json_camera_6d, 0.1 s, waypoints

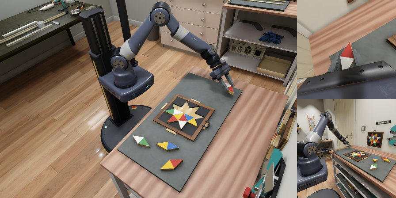R 449 -69 1123, 52 85 3, -79 49 -37, 40. Base. Camera 845, -10 -72 -69
{"arm": {"position": [0.449, -0.069, 1.123], "rotation": [0.325, -0.170, -0.930, -0.789, 0.493, -0.366], "gripper": 0.040}, "base": [0.000, 0.000, 0.000]}

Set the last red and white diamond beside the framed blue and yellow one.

{"arm": {"position": [0.405, -0.059, 1.087], "rotation": [0.452, -0.279, -0.847, -0.622, 0.582, -0.524], "gripper": 0.030}, "base": [0.000, 0.000, 0.000]}
